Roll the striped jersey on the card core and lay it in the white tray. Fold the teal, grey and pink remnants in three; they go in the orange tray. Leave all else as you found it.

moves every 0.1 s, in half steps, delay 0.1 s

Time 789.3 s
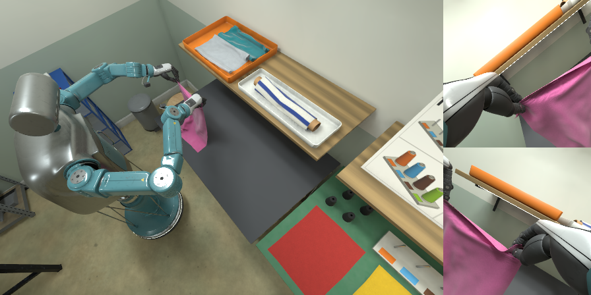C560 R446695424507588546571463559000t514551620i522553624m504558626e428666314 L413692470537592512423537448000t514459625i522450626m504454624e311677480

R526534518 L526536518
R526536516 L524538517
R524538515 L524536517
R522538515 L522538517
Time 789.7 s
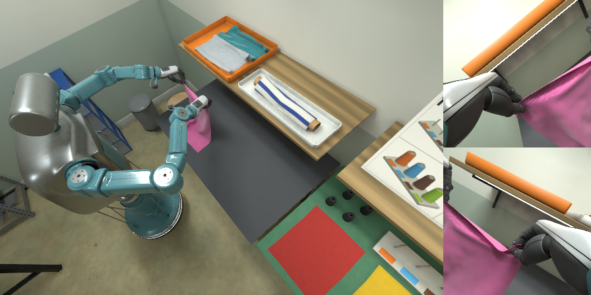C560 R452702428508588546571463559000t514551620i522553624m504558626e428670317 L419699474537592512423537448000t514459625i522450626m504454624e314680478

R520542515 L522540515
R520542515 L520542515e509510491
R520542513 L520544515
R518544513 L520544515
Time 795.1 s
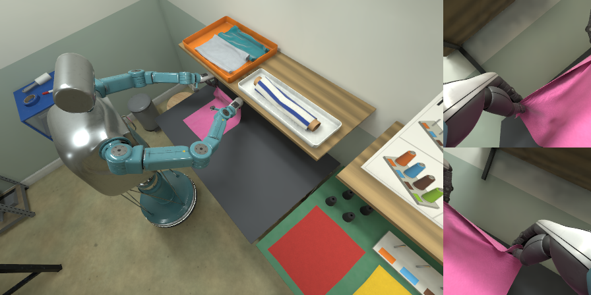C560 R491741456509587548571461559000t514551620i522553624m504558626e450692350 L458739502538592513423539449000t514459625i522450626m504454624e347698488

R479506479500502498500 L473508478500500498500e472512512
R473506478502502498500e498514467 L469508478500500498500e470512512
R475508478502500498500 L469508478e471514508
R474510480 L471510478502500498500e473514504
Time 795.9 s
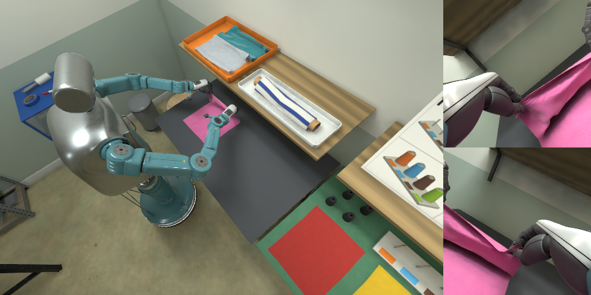C560 R481745448511586549570458558000t513551620i522553624m504558626e448698339 L447743493540590515424542450000t514459625i522450626m504454623e337704490

R478514483502500498500 L476518483
R480518485 L478520483
R480520487 L478522485500500498500
R482520487 L478524487
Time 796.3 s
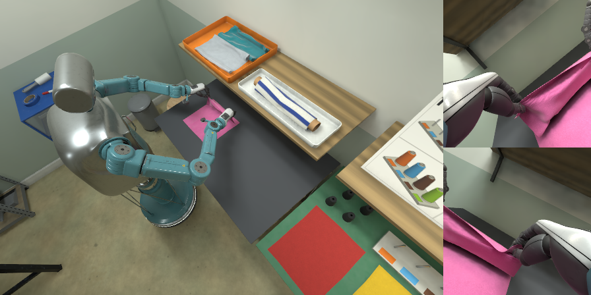C560 R477748444512586550570457557000t513551620i522553624m504558626e446702335 L442747489541590515425543450000t514459625i522450626m504454623e332708490

R483522488500500498500 L480524487
R485522488 L483522488
R489516492 L489518490502500500500
R493512495 L491514493
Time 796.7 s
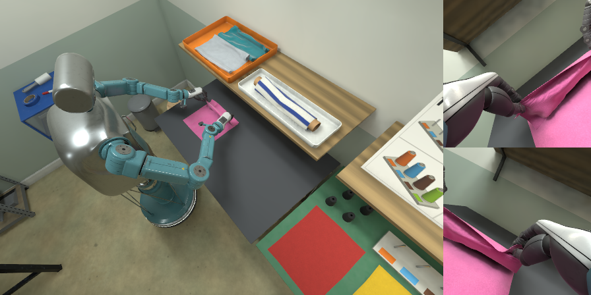C560 R474753442512586550569456557000t513551620i522553624m504558626e443705333 L438752486542590515425544450000t514459625i522450626m504454623e329711488

hold
L498502500
hold
hold
hold
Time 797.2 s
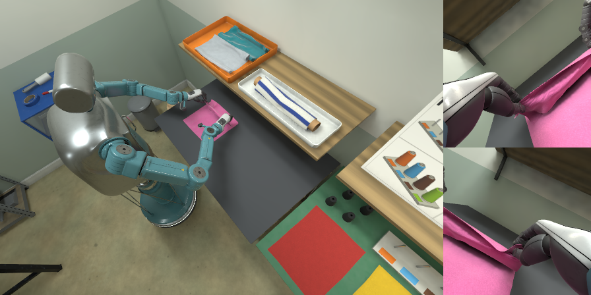C560 R473754441512586550569456557000t513551620i522553624m504558626e443706333 L437753486542589516425544450000t514459625i522450626m504454623e329712488

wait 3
R502496500 L502496502e503492506
R506492503 L505490505
R511486506 L511484508
R513482510498502500500 L513480510
R515480512 L517476512
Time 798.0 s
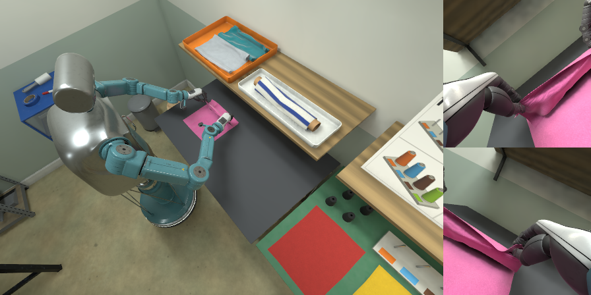C560 R474752442512586550569456557000t513551620i522553624m504558626e444704334 L439751487542590516425544450000t514459625i522450626m504454623e331709489

R518478513 L520476515
R520480513498500500500 L522478515500500502500
R520482513496502499500e514478518 L522478515
R520484515e513478520 L522482515
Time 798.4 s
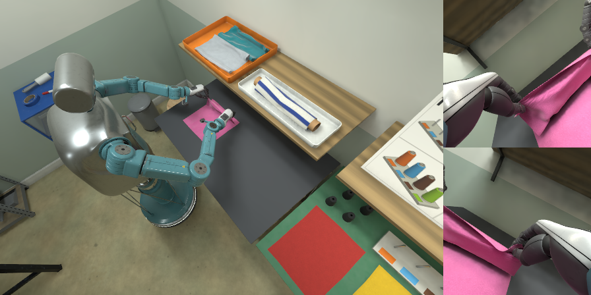C560 R478747445513586549570457557000t513551620i522553624m504558626e447701337 L443746490541590516425543450000t514459625i522450626m504454623e334706490

R520486515 L522484517
R522490515498500500500 L526486518
R526492516 L528486520
R528492520 L529490522500500502500
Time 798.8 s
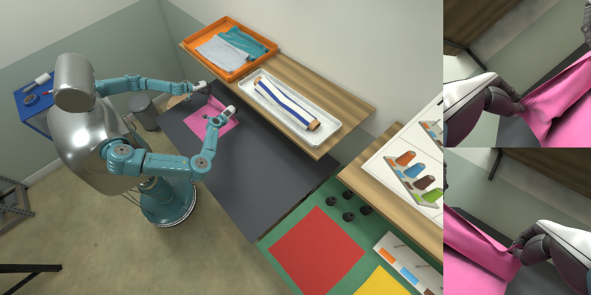C560 R483745448514587547570458558000t513551620i522553624m504558626e448697342 L448743493541590516425543450000t514459625i522450626m504454623e339704490

R530492520 L533490525
R528492520 L531492522
R524496515 L526492518e523484497
R513498510 L515496510e512488500
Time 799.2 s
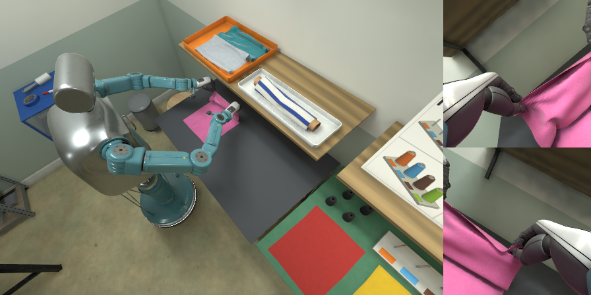C560 R488743453513587547570458558000t513551620i522553624m504558626e449695347 L454741498540590515424542450000t514459625i522450626m504454623e345701489

L503500504
R495504495 L491506495
R487510488 L482512487
R480514483 L476516483
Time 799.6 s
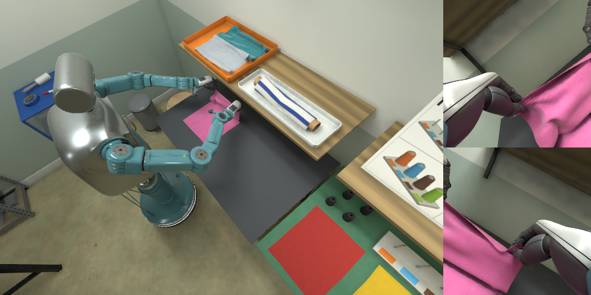C560 R489744453514587547570458558000t513551620i522553624m504558626e448696347 L454741498540590516424542450000t514459625i522450626m504454623e344701489

R476516483 L472520482
R472518482 L470522480
R474518482 L472522480
R478520483 L474522482
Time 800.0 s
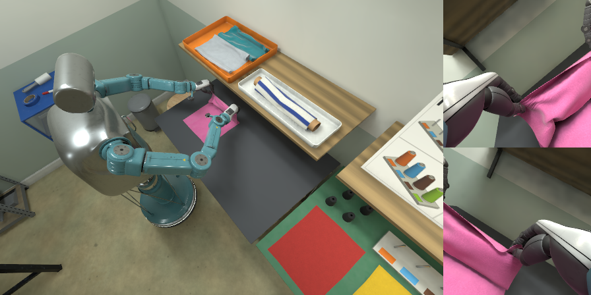C560 R484747449514587547570458558000t513551620i522553624m504558626e447700342 L449745494540590516424542450000t514459625i522450626m504454623e338705489

R480520485e494510485 L476522485
R482520485e494510487 L480522485
R482522487e492514487 L480524487
R482524487e489516488 L482524487
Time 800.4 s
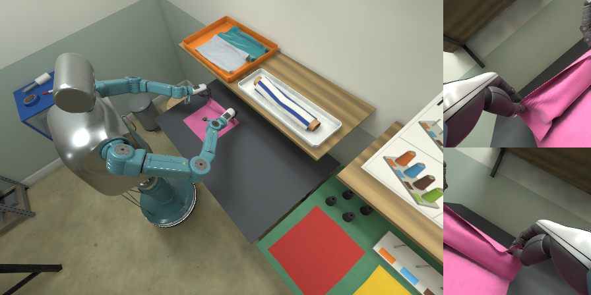C560 R479751446514587547570458558000t513551620i522553624m504558626e445703339 L444750490540590516424542450000t514459625i522450626m504454623e335709488

R482524487e489516488 L482526487
R482524487e489516488 L482524485
R482524485 L480526485
R482520485 L480522487
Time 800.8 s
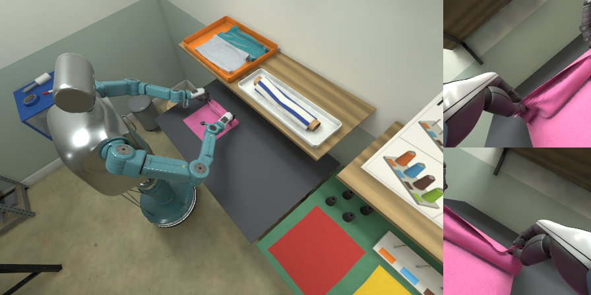C560 R475757443514587547570458558000t513551620i522553624m504558626e443706336 L440755488540590516424542450000t514459625i522450626m504454623e331712487

R482516487 L480520487
R483516488 L482518485e486506500
R485514488 L482516487
R489510490 L485512490
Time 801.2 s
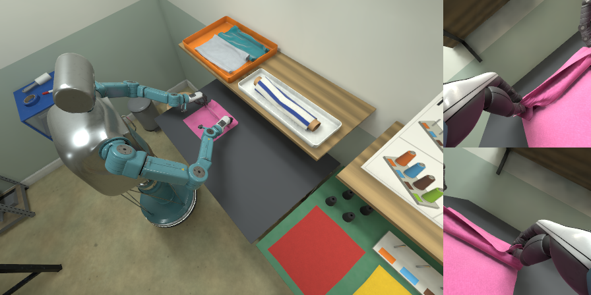C560 R472760440514587547570458558000t513551620i522553624m504558626e441709333 L436759484540590516425542450000t514459625i522450626m504454623e328714486

R491506495 L489510492
R494504497
L498502500
hold
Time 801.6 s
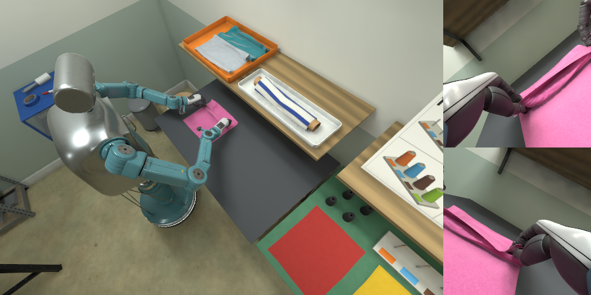C560 R470761439514587547570458558000t513551620i522553624m504558626e440710332 L434761483540590516424542450000t514459625i522450626m504454623e327714486

hold
R502492500 L500492500
R502484500 L502484502
R504476503 L504476503
R506470503 L506470503
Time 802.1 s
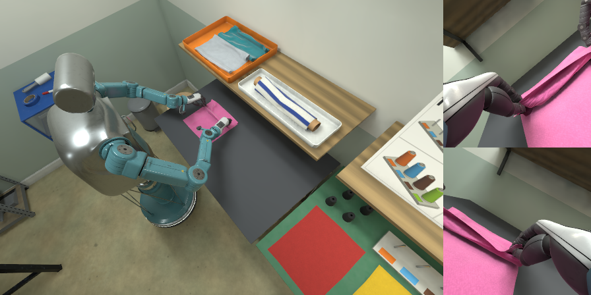C560 R470758440514587548570458558000t513551620i522553624m504558626e441708332 L434758483540590516424542450000t514459625i522450626m504454623e328713487

R507464505 L507464507
R509462507 L511462510
R511466508e518474504 L511462510
R515468508 L513464510
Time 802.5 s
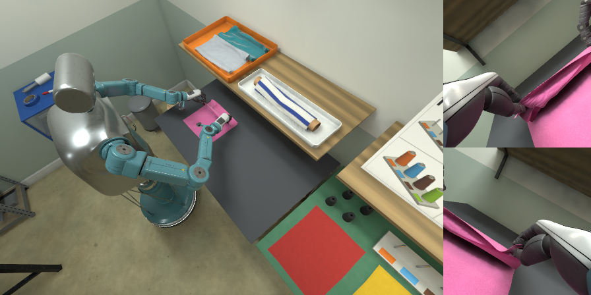C560 R472751441514587547570458558000t514551620i522553624m504558626e445704333 L436750485540590516424542450000t514458625i522450626m504454623e329710489

R517468510 L517464512
R517468512 L518466513e517478510
R520470515 L520468515e519476509
R522472515 L524468517e519478507
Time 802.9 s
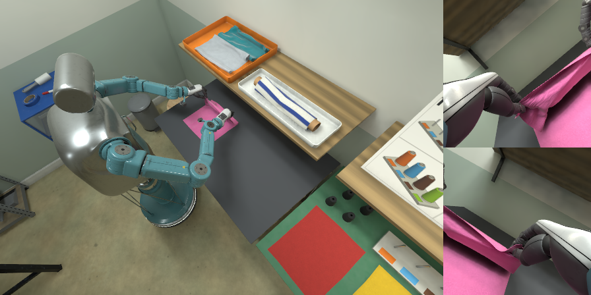C560 R476744444513587547570458558000t514551620i522553624m504558626e447699335 L440743488540590516424542450000t514458625i522450626m504454623e332706491

R526476518 L528472520e522482503
R526482518 L528476520e522484501
R528486518 L528482520e522486499
R526490518 L529486522e523486497
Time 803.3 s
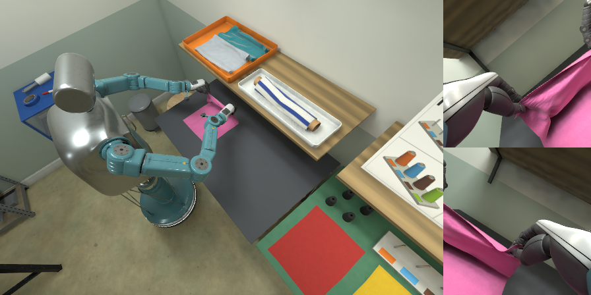C560 R481740448513587547570458558000t514551620i522553624m504558626e449696339 L446738492540590516424542450000t514458625i522450626m504454623e337703491

R528494520 L531490522e525486495
R530494520 L533492523e527486494
R530496520 L533494525
R530496520 L533494525
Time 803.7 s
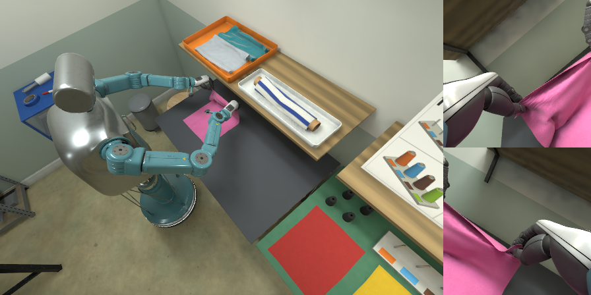C560 R487739452513587547570458558000t514551620i522553624m504558626e450694345 L453736497540590515424542450000t514458625i522450626m504454623e343700490

R528502520 L533500525
R528508518 L533508523
R528518518 L533518525
R528524520 L533528525
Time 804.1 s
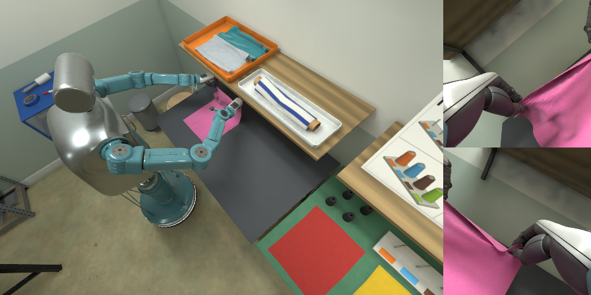C560 R493741456513587547570458558000t514551620i522553624m504558626e449693351 L460738502540590515424542450000t514458625i522450626m504454623e349698487

R528528520 L531532522
R524528515 L528530520
R515520510 L518522515
R507510505 L505512505
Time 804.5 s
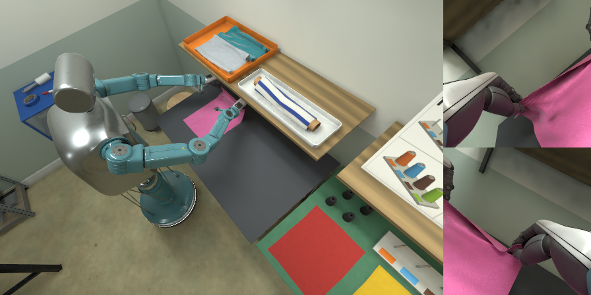C560 R498746460513587547570458558000t514551620i522553624m504558626e446694359 L466744506540590515424542450000t514458625i522450626m504454623e356697481

R495500495 L491500495
R483492488 L476492485
R476486481 L467486477e460510531
R470488480 L461488473e458510531
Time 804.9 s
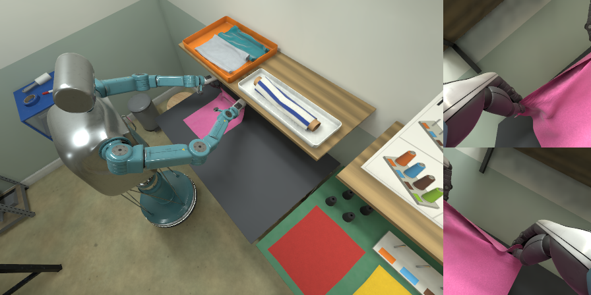C560 R495745458514587547570458558000t514551620i522553624m504558626e447695355 L462743504540590516425542450000t514458625i522450626m504454623e351699484

R471494478 L461496473t505464482e461512523
R472500480 L465502475
R472506480 L467506477
R472510480e500510472 L467508477
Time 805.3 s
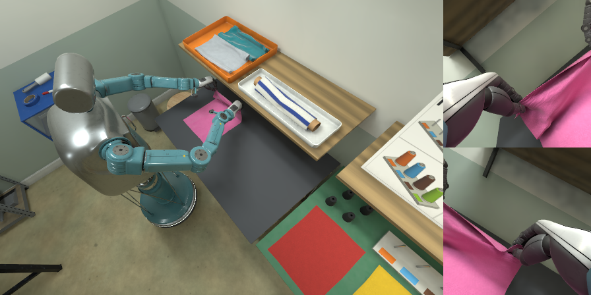C560 R489745453514587547570458558000t514551620i522553624m504558626e447698347 L454743498540590516425542450000t514458625i522450626m504454623e344702488

R472512480e499508474 L469512478500500500500
R474514480 L472514480
R476518483 L474520480
R480520485 L476526483
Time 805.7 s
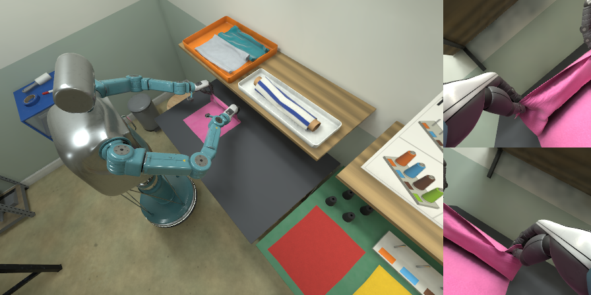C560 R484747449514587547570458558000t514551620i522553624m504558626e447700342 L448746493540590516425543450000t514458625i522450626m504454623e338706488

R482524487 L478528487
R483524488 L482528487
R487518490 L485524490
R491514493 L491518493
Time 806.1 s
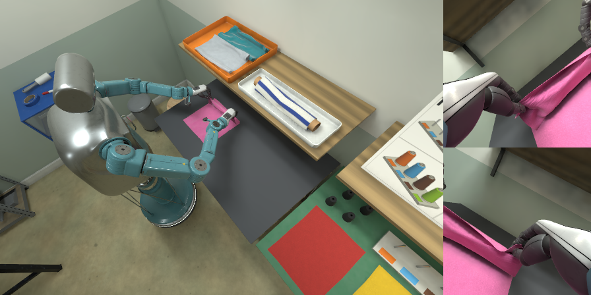C560 R480752447514587547570458558000t514551620i522553624m504558626e445704340 L444751490540590516425542450000t514458625i522450626m504454623e335710487

R496508497 L496508497
hold
R500500500
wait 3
R498504498 L496504497
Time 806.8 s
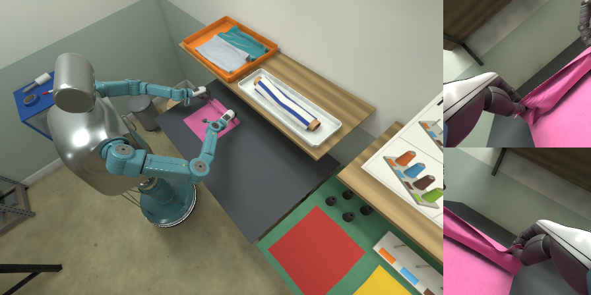C560 R479753446514587547570458558000t514551620i522553624m504558626e444705339 L443752490540590516425542450000t514458625i522450626m504454623e334710487

R495508495 L494508497
R491512493 L491512495e494502501
R489514492 L487514492e492502501
R487516490 L483516490
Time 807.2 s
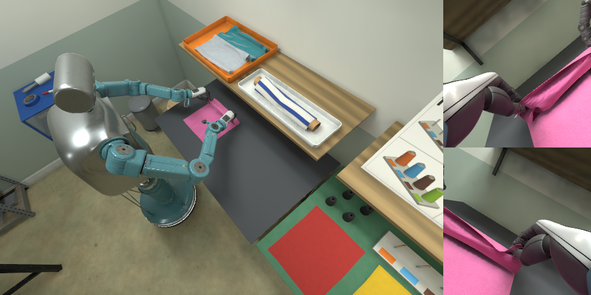C560 R478755445514587547570458558000t514551620i522553624m504558626e443706338 L442754489540590516425542450000t514458625i522450626m504454623e333711487

R485516490 L481518489
R483518488 L482518487
R483516488 L483516488
R482512485 L482514487
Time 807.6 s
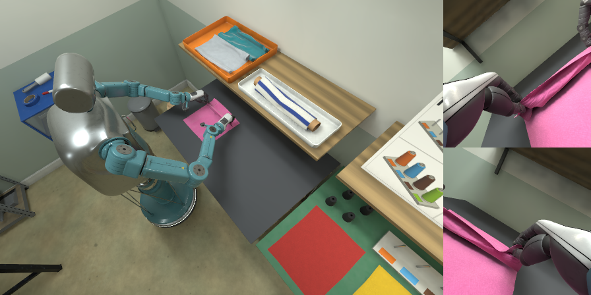C560 R475758443514587547570458558000t514551620i522553624m504558626e441709336 L438758486540590516425542450000t514458625i522450626m504454623e330713486

R482510485 L480512485
R480510485 L480512485
R482510487 L480512487
R482510487e498504488 L480510487
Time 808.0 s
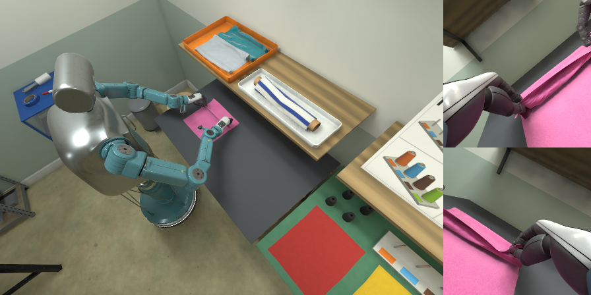C560 R471760440514587547570458558000t514551620i522553624m504558626e439711332 L434760483540590516425543450000t514458625i522450626m504454623e327715485

R483506488 L482508487
R485504490 L485504490
R491502493 L489504492
R495502495
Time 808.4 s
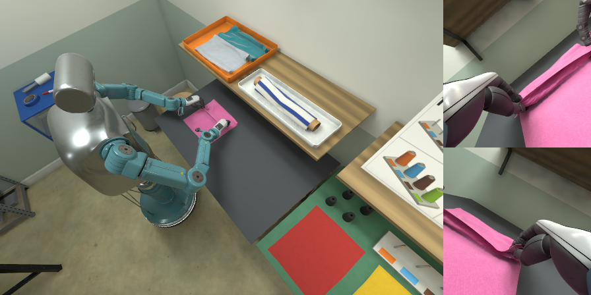C560 R468762437514587547570458558000t514551620i522553624m504558626e439712330 L431762481540590516425543450000t514458625i522450626m504454623e324717485

hold
hold
hold
hold
R500500500496502499500t505516491i497484492m501489494 L500500500500500502500t505468484i497521489m501506496
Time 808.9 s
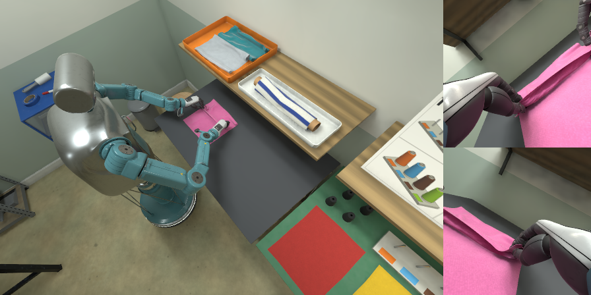C560 R467762437514587547570458558000t514551620i522553624m504558626e439712330 L430762481540590516425542450000t514458625i522450626m504454623e324717485

R500500500494502501500t503503499i498493497m500494497 L498500498499498506500t503484492i498509495m500498499
R498498502492502503500t502488504i500503500m500501499 L498500498499498508500t501502498i499495499m499489501
R498498500489502505500t502482505i500507501m500503500 L498498498497500510500t501510500i500490500m499488502e511486510
R496498499487502504500t503479505i500507500m500503499 L496498497496500512500t501511501i500490500m499486503
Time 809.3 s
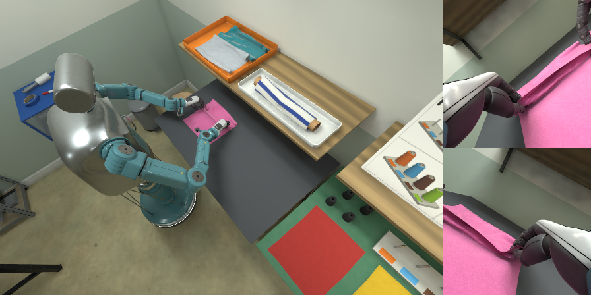C560 R467762437513589543571461559000t513547621i522557625m504558625e440710331 L430762480536592516423539449000t515458624i521446625m504448623e326716486

R496498499485502506500t502488503i500504501m500501500 L496498497496498514500t500506501i500495500m500495502
R496498501485504506500t501491500i500506500m500505500 L497502496494498513500t500506500i500495500m500495500
R496500499485504506500t500494500i500506500m500507500 L499500496494498513500t500507500i500493500m500494500
R496500499485504504500 L499500496496498514500i500494500
